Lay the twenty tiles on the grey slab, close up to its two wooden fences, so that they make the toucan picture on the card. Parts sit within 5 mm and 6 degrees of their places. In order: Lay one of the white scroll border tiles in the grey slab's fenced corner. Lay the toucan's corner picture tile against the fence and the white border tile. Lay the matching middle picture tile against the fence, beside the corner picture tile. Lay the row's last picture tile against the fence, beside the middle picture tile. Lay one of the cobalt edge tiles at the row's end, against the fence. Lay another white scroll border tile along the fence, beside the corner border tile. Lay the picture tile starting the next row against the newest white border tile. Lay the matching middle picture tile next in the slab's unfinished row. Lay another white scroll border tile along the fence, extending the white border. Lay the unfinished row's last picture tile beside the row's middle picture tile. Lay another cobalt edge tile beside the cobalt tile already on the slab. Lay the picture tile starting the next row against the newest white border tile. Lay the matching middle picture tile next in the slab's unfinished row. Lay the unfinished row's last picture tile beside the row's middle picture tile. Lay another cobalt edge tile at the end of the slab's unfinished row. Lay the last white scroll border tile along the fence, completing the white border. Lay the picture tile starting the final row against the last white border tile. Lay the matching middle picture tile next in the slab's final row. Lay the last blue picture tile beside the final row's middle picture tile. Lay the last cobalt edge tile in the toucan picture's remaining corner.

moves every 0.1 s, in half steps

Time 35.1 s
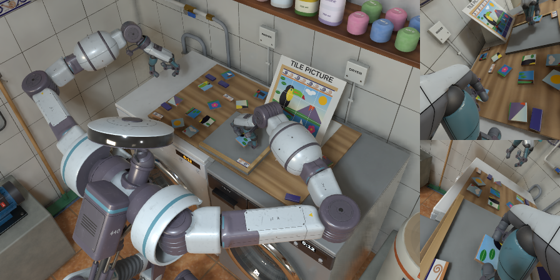C547 R510816538501600502441499580031t524523635i524592635m509555578e572774414 L424793628500600501400500505037t523482642i523402644m508446593e303763578

R498510444496462503500
R498504470496480503500
R500502488
hold
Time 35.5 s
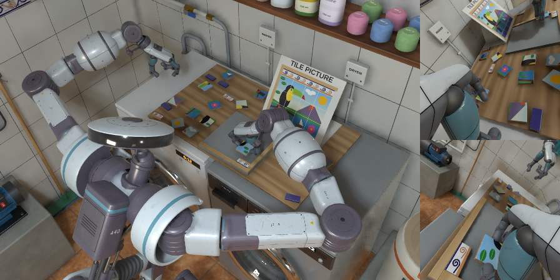C547 R509818528499600501424499565031t524523635i524592635m509555578e572776409 L424793628500600501400500505037t523482642i523402644m508446593e303763578

hold
R498514500498498500500
R496526499500496500500
R496532499
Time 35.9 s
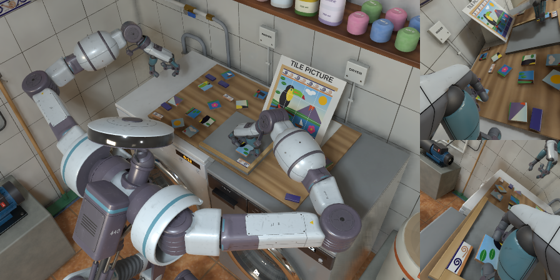C547 R509820528499600500423499564031t524523635i524592635m509555578e572777410 L424793628500600501400500505037t523482642i523402644m508446593e303763578

R498524498
R497516496
R495510493t499508498
R495508493
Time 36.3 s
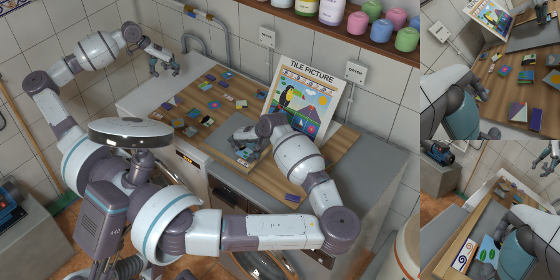C547 R508824527499600501423499564031t524523635i524592635m509555578e572779409 L424793628500600501400500505037t523482642i523402644m508446593e303763578

R495508495
hold
hold
hold
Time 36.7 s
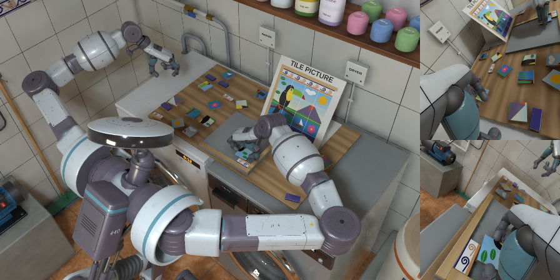C547 R508824527500600500423500564030t521523635i524592635m509555578e571779409 L424793628500600501400500505037t523482642i523402644m508446593e303763578

R500504500t501504499i500496499
R500502500t499500500i500499500
R500496500t500499501i500500501
R500490500t499499502i500500502
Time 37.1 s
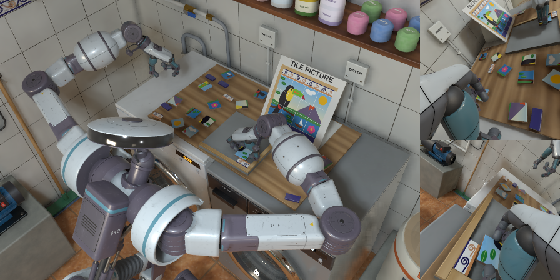C547 R508824527500600500423500564032t521522636i524594636m509555578e571779409 L424793628500600501400500505037t523482642i523402644m508446593e303763578

R502488502t498499503i500500503e500490500
R502488502500500500500t499499502i499501503
R503490506493500491500t498497506i498503506m500499505
R503488508485500482500t502497505i499503506m500498509
